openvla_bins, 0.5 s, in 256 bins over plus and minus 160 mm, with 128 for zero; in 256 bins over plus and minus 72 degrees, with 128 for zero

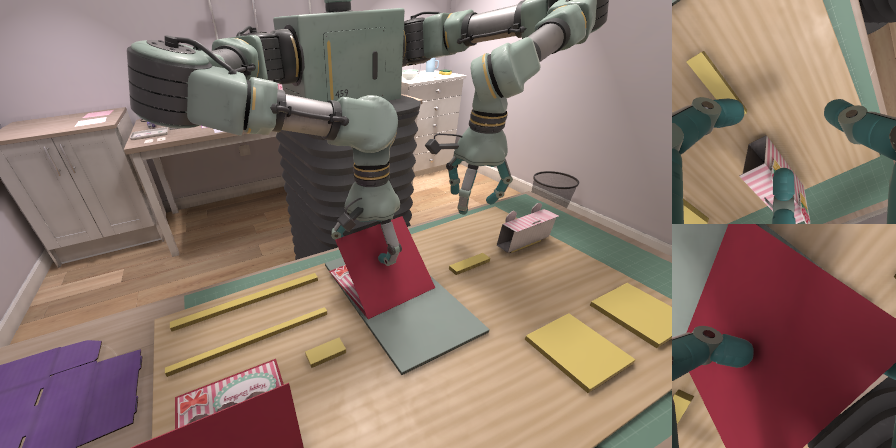R 71 55 629, 7 86 50, -48 -41 78, 48, tips 0 -32 133, 28 16 133, -28 16 133. L 277 -54 683, 5 80 60, -44 -52 73, 66, tips 0 41 146, 36 -20 147, -36 -21 147. Base. Camera 459, -6 -85 -53

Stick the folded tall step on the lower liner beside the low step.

128 128 128 128 128 128 85 128 128 128 128 128 128 128 128 128 215 127 111 130 128 133 121 128 128 128 128 128 128 128 128 128 128 128 128
